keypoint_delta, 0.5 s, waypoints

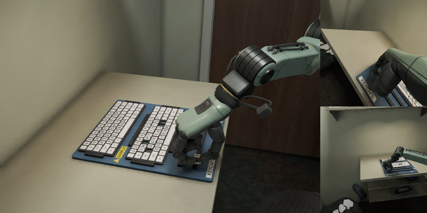R 87 507 661, 0 100 0, -99 1 -16, 2, tips 22 40 129, 25 69 131, 8 52 79, -13 50 70. Base. Camera 537, 0 47 88, 100 0 0

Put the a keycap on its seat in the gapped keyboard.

R452499527493500506508500493t501507497i501494497m500501498r500501497 B500500500
